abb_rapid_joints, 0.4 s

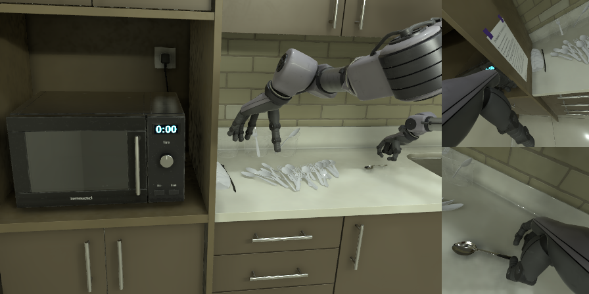R joints 8 16 70 18 -40 23, 528 -401 28, 10 24 -96, 92 -40 -1, 12, tips 16 27 108, 23 65 109, 5 44 74, -11 40 66, -27 37 60. L joints -24 72 122 38 -49 42, 435 450 272, 0 0 -100, -100 0 0, 96, tips 15 12 123, 26 -105 124, 5 -106 125, -16 -106 122, -40 -102 103. Torso joints 781. Base. Camera -266 1184 574, 72 -62 -30, -64 -76 4
T_ROB_R: MoveAbsJ [8.4,16.3,70.1,17.7,-40.0,22.7], vmax, fine, tool0;
T_ROB_R: g_MoveTo 12.0;
T_ROB_R: Set_thumb [15.7,27.4,107.9];
T_ROB_R: Set_index [22.5,65.2,109.4];
T_ROB_R: Set_middle [5.0,43.6,74.4];
T_ROB_R: Set_ring [-11.3,39.7,66.1];
T_ROB_R: Set_little [-27.0,37.4,60.0];
T_ROB_L: MoveAbsJ [-23.7,72.2,122.0,38.4,-48.7,42.1], vmax, fine, tool0;
T_ROB_L: g_MoveTo 96.0;
T_ROB_L: Set_thumb [15.0,12.0,123.1];
T_ROB_L: Set_index [25.9,-105.4,124.4];
T_ROB_L: Set_middle [5.0,-106.2,125.3];
T_ROB_L: Set_ring [-16.1,-106.3,121.7];
T_ROB_L: Set_little [-39.7,-102.0,103.2];
Set_torso [780.8];
Set_base [0.0,0.0,0.0];

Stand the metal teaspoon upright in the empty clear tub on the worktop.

T_ROB_R: MoveAbsJ [9.0,15.7,68.1,18.0,-38.7,21.3], vmax, fine, tool0;
T_ROB_R: g_MoveTo 12.1;
T_ROB_R: Set_thumb [15.6,27.2,107.8];
T_ROB_R: Set_index [22.4,65.4,109.4];
T_ROB_R: Set_middle [5.0,43.9,74.5];
T_ROB_R: Set_ring [-11.2,39.8,66.0];
T_ROB_R: Set_little [-27.0,37.5,60.0];
Set_base [0.0,-0.1,0.0];
